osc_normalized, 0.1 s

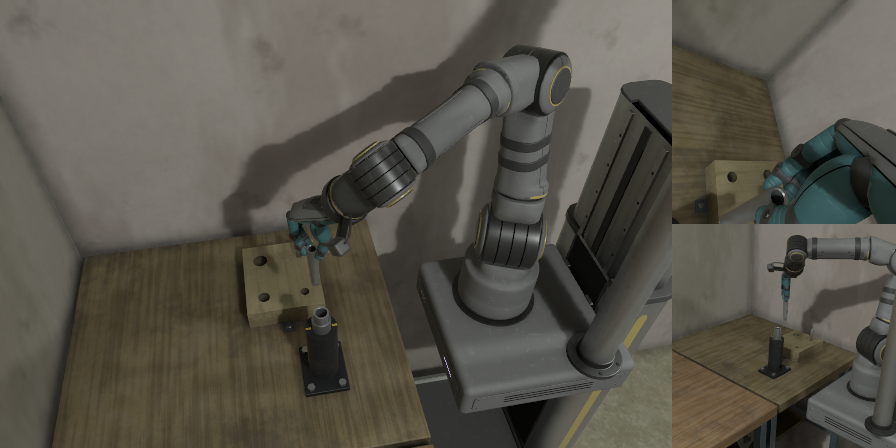R 397 43 1091, 0 0 -100, 70 -71 0, 10, tips 12 26 105, 18 48 106, 3 48 105. Camera 448 609 1724, -11 -69 -71, -99 17 -1

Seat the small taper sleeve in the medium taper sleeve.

[0.001, 0.052, -0.013, -0.007, -0.007, -0.062, 1.00, 0.000, 0.000, 0.000, 0.000, 0.000, 0.000, 0.000, 0.000, 0.000]
